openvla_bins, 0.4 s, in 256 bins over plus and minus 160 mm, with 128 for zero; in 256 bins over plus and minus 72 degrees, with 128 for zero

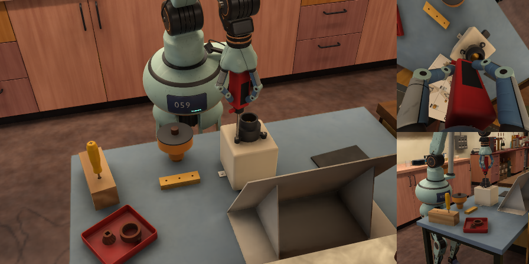R 105 -95 1082, 6 79 62, 92 -29 28, 38, tips 0 -23 144, 30 10 145, -21 17 145. Base. Camera 886, -3 -79 -61

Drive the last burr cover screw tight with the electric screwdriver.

128 128 128 128 128 128 42 128 128 128 126 132 127 125 125 128 128 128 128
